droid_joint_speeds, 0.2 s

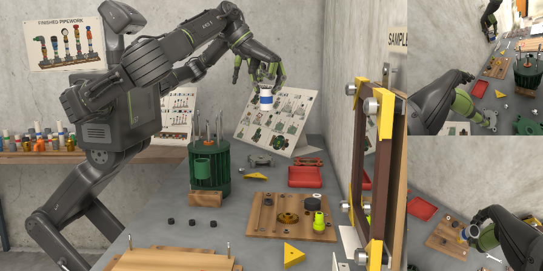R joints 111 23 -79 90 77 -92 61, 523 -38 352, 1 0 -100, 100 10 1, 28, tips 14 24 124, 24 67 125, 6 67 125, -10 43 56, -22 42 51. L joints 122 86 -87 114 119 -75 4, 372 298 338, 0 -25 -97, -82 55 -14, 96, tips 15 12 123, 21 -106 124, 4 -106 125, -13 -107 122, -28 -104 102. Torso joints 325. Base. Camera 724 -1034 487, -36 90 -25, 93 36 -5

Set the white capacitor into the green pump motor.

[0.34, 0.25, 0.04, 0.88, 0.30, -0.66, 1.19, 0.86, 0.000, 0.000, 0.000, 0.000, 0.000, 0.000, 0.000, 0.000, 0.000, 0.000, 0.000, 0.000, 0.000, 0.000, 0.000, 0.00, 0.00, 0.00, -0.01, 0.00, 0.00, 0.00, 0.00, 0.000, 0.000, 0.000, 0.000, 0.000, 0.000, 0.000, 0.000, 0.000, 0.000, 0.000, 0.000, 0.000, 0.000, 0.000, -0.001, 0.000, 0.000, 0.00]
